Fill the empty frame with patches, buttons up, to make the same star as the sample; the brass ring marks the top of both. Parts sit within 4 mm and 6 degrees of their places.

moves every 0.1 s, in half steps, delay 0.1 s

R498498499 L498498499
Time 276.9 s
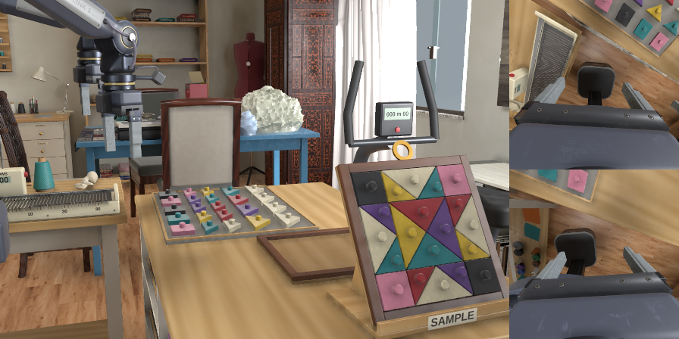C512 R430547522500600500563500423110e389453465 L396534592500600500564500423110e321454584

B501500498
B503499492
B505497483
B507495474
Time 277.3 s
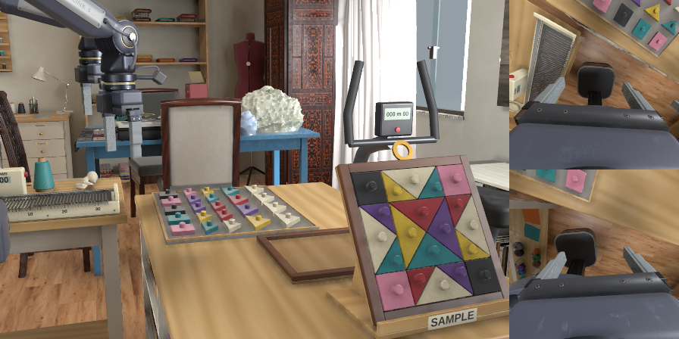C512 R431547520500600500562500422110e389453465 L398534591500600500562500422110e322454584

B510494467
B513492459
B515491451
L498500499 B516490444
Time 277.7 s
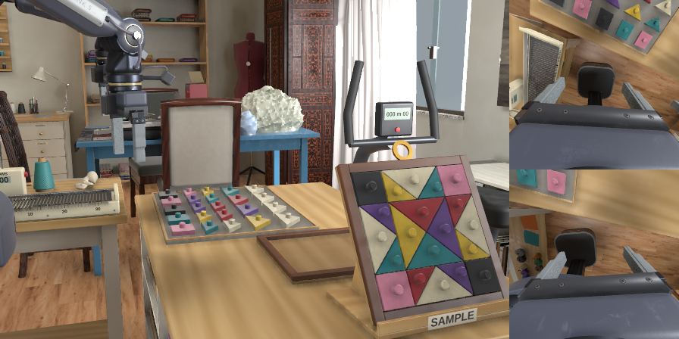C512 R437547509500600500553500415110e390453459 L412534582500600500553500415110e334454584

B518489438
B519487435
B520486430
B522485424
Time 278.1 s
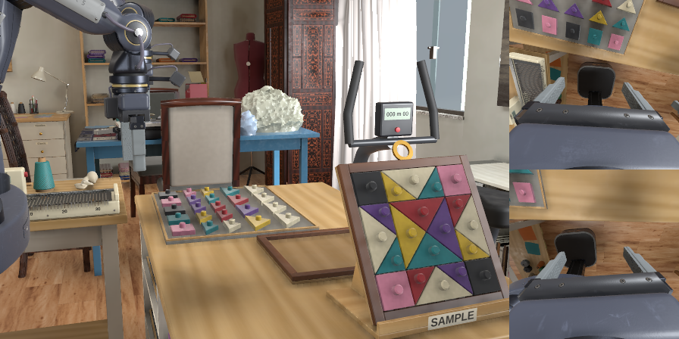C512 R444547487500600500536500407110e388453448 L433534564500600500536500407110e356454581

B523485421
B523485420
B524485419
B524485418
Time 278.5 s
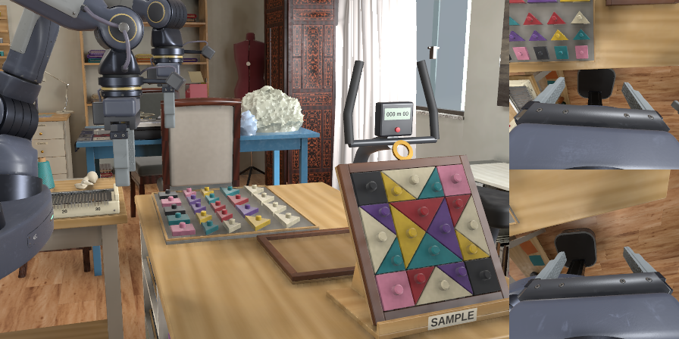C512 R447547454500600500509500400110e381453431 L457534532500600500509500400110e391454567

B523485419
B523484420
B523485423
B522486427
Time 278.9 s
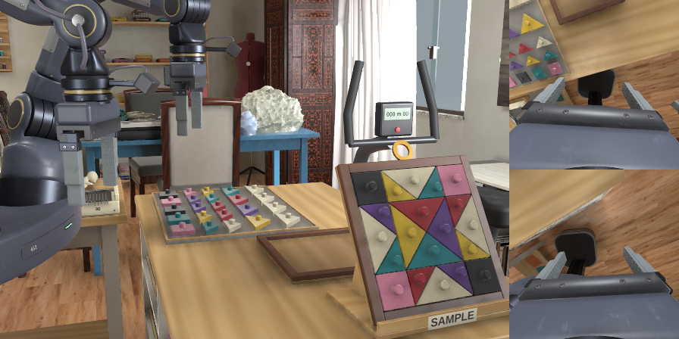C512 R442547429500600500488500401110e374453421 L469534503500600500488500401110e409454554

B521487429
B519488434
B517489442
B516490447
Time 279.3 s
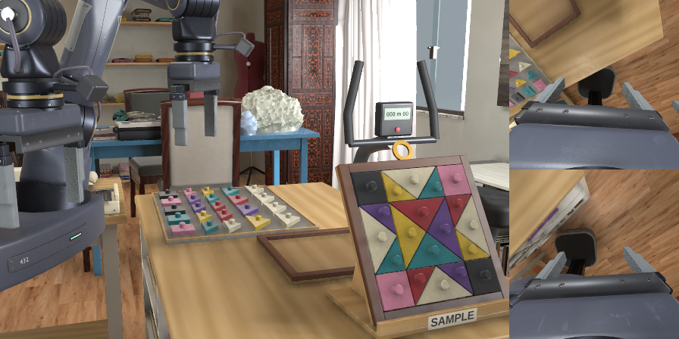C512 R432547404500600500465500406110e362453411 L475534470500600500466500406110e430454530

B513492455
B511493463
B509494470
B507496478
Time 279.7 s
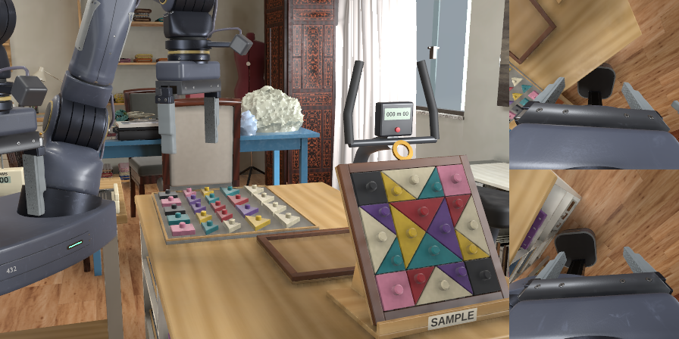C512 R425547393500600500455500411110e357453408 L475534453500600500456500410110e436454520

B504498486
hold
hold
hold
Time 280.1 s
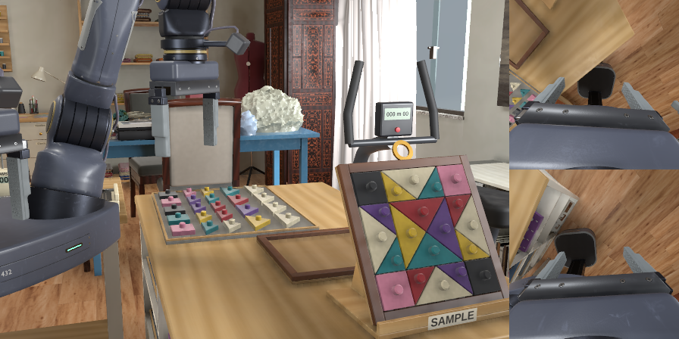C512 R423547390500600500452500412110e355453407 L474534448500600500452500412110e439454515

hold
hold
E506500
E525500
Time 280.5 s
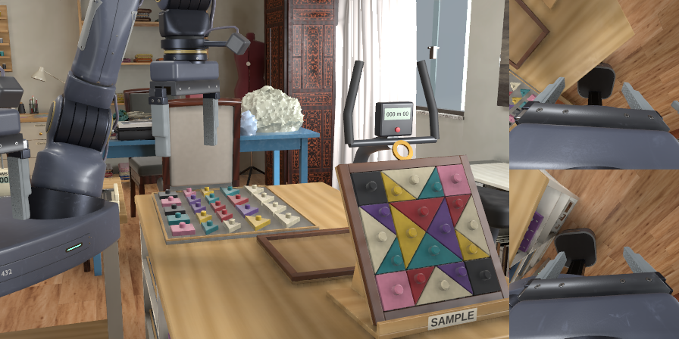C512 R423547390500600500452500412110e355453407 L474534448500600500453500412110e439454515

E554501
E587502
E615502
E638502
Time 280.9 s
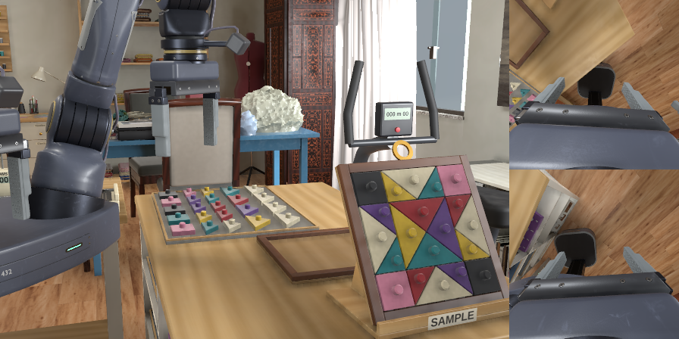C512 R423547390500600500452500412110e355453407 L474534448500600500453500412110e439454515

E651502
E655503
E651503
E636502
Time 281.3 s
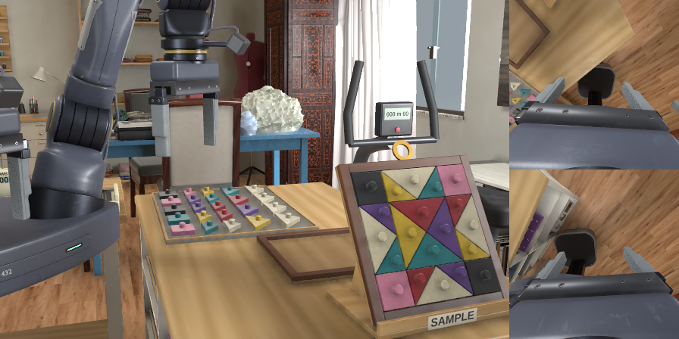C512 R423547390500600500452500412110e355453407 L474534448500600500453500412110e439454515

E613502
E583501
E549501
hold
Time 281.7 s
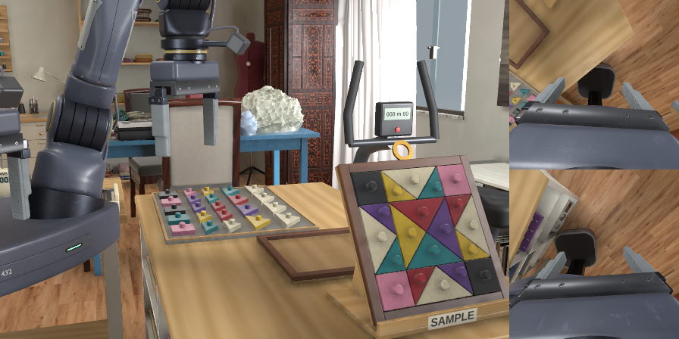C512 R423547390500600500452500412110e355453407 L474534448500600500453500412110e439454515

hold
hold
hold
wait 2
R511494496501500498500
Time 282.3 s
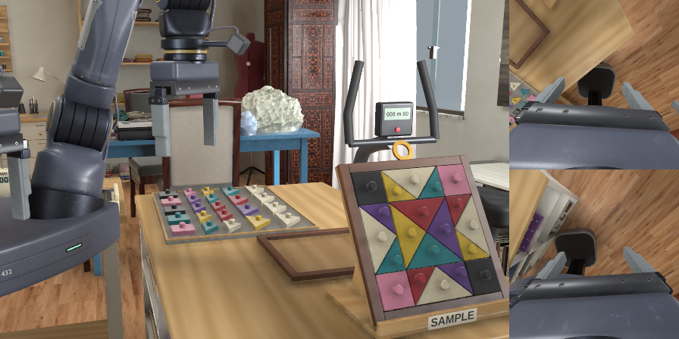C512 R423547390500600500452500412110e355453407 L474534448500600500453500412110e439454515

R526486489505500496500
R547478480509498494500
R564470471512498494500
R576464465514498491500
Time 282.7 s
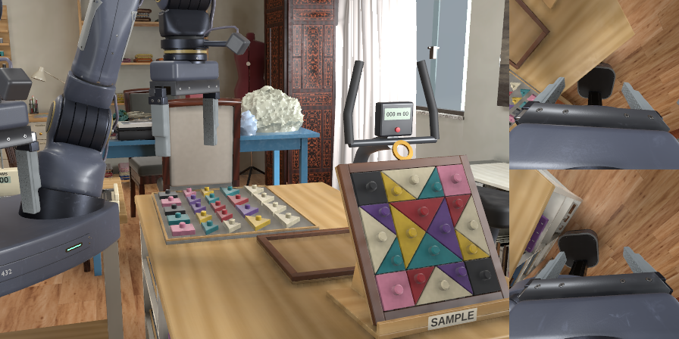C512 R429545387502600504453505412110e359454404 L474534448500600500453500412110e439454515

R582464461516498489500
R584462461517498490500
R586460462516498492500
R585460464514498491500
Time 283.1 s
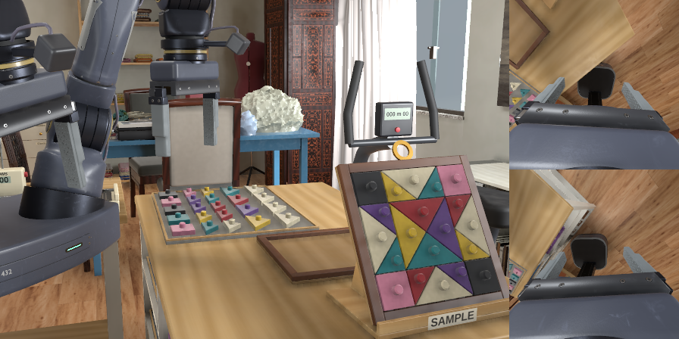C512 R447537378508598516455518413110e371458397 L474534448500600500453500412110e439454515

R585460464516500489500
R580462463516500489500
R576464465514498491500
R560470473510498493500
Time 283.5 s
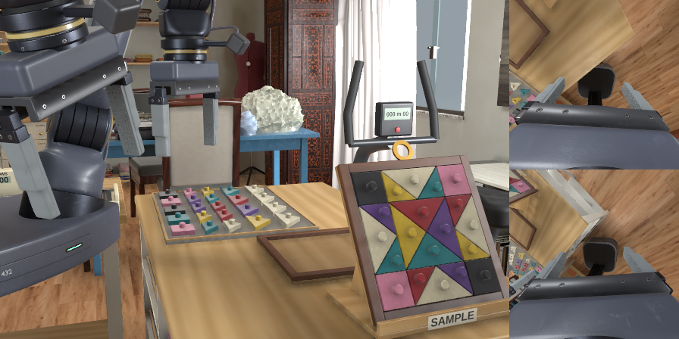C512 R465528370515595528457532415110e387467389 L474534448500600500453500412110e439454515

R544478481508500493500
R522486491
hold
hold
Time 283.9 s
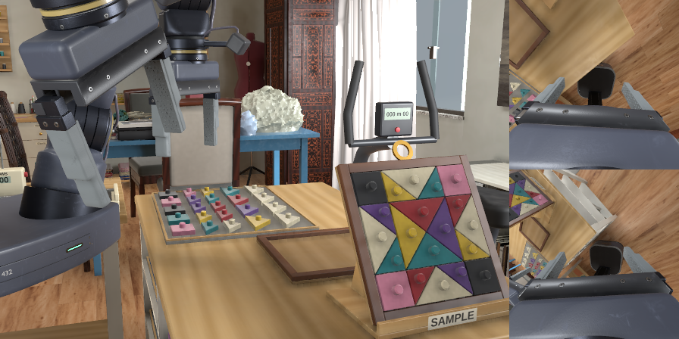C512 R475524365518592535460539417110e398476386 L475534448500600500453500412110e439454515

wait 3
R498498503
hold
hold
R498498503
hold
hold
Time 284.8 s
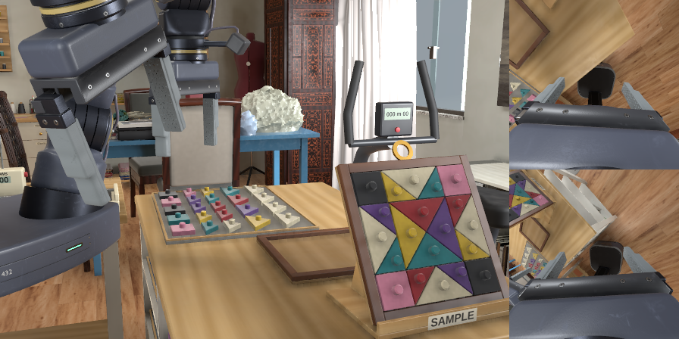C512 R475524365518592534460539417110e397476386 L474534448500600500453500412110e439454515

L497500518500498500460
L497502538500494500460
L495506564498490499460
L492512587500488500500
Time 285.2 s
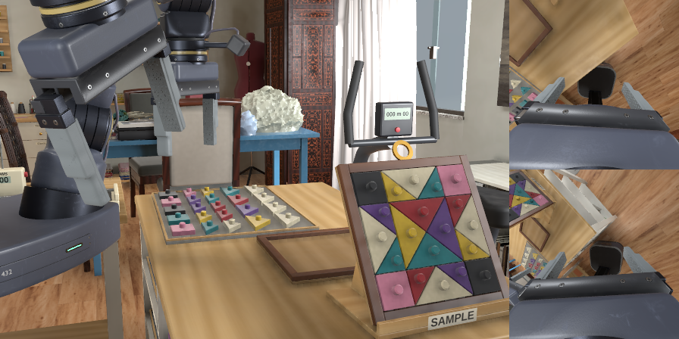C512 R475524365518592534460539417110e397476386 L474535453500600500455500411110e438453518

L490516603500486500500
L488520609500484500460
L486522612500484500460
L486522609502484501462
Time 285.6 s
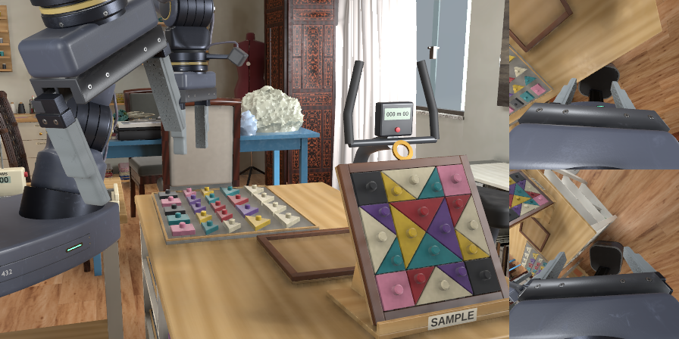C512 R475524365518592534460539417110e397476386 L472539476500600499465499406058e432451534

L486522609503484500500
L486524609501484498500
L484526608500484500500
L481526608502484501500
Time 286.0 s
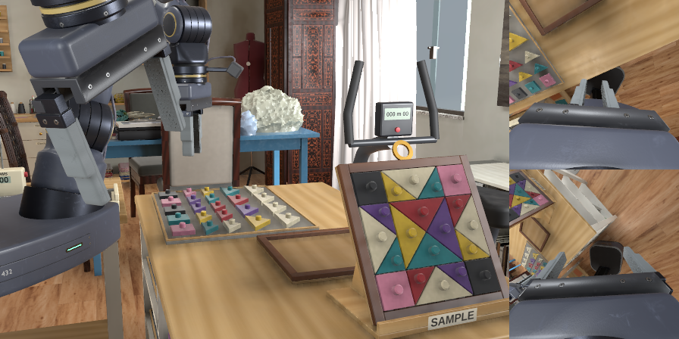C512 R475524365518592534460539417110e397476386 L469545503500600499479500402028e419453554

L480526607502484501500
L480526607500484500500
L477528610500484500500
L477528610503484500500
